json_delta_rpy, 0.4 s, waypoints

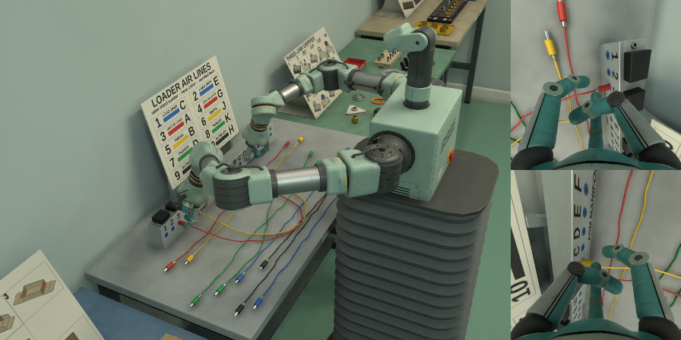R 612 -106 92, 34 -16 -93, -84 39 -38, 29, tips 0 29 103, 17 9 146, -17 9 147. L 611 308 93, 34 16 -93, 84 39 38, 29, tips 0 -29 102, 17 -10 146, -17 -9 146. Base. Camera -312 1406 1160, 43 -72 -54, -87 -49 -5

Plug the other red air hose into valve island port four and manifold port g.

{"right": {"position": {"x": -6.7, "y": -106.4, "z": -0.5}, "rotation": {"roll": -0.9, "pitch": -1.2, "yaw": -31.1}, "index": {"index_x": -0.2, "index_y": 0.0, "index_z": 0.0}, "middle": {"middle_x": 0.1, "middle_y": 0.0, "middle_z": 0.0}}, "left": {"position": {"x": -7.0, "y": 41.7, "z": 0.1}, "rotation": {"roll": 0.7, "pitch": -1.2, "yaw": 31.9}, "thumb": {"thumb_x": 0.0, "thumb_y": 0.1, "thumb_z": 0.1}, "index": {"index_x": -0.1, "index_y": 0.0, "index_z": 0.0}, "middle": {"middle_x": 0.1, "middle_y": 0.0, "middle_z": 0.0}}}
